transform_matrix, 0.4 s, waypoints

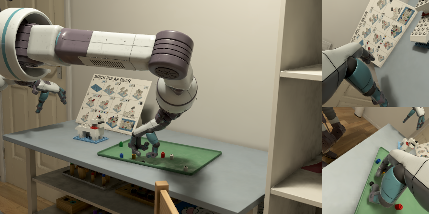R 439 -461 30, 0 0 -100, 18 98 0, 12, tips 24 35 133, 26 81 135, 9 54 93. L 679 148 142, 40 26 -88, -84 48 -24, 119, tips 22 14 152, 30 -130 154, 6 -130 154. Camera -1048 -1081 567, 92 34 -20, 35 -94 3
right matrix: -0.984 0.175 0.002 0.439 0.175 0.984 -0.001 -0.461 -0.002 -0.001 -1.000 0.030; gripper: 0.012; thumb: 0.024 0.035 0.133; index: 0.026 0.081 0.135; middle: 0.009 0.054 0.093
left matrix: -0.361 -0.841 0.402 0.679 -0.834 0.484 0.264 0.148 -0.417 -0.240 -0.877 0.142; gripper: 0.119; thumb: 0.022 0.014 0.152; index: 0.030 -0.130 0.154; middle: 0.006 -0.130 0.154

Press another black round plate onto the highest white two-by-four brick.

right matrix: -0.985 0.175 0.002 0.439 0.175 0.985 -0.001 -0.460 -0.002 -0.001 -1.000 0.001
left matrix: -0.361 -0.842 0.402 0.679 -0.834 0.484 0.264 0.148 -0.417 -0.239 -0.877 0.142
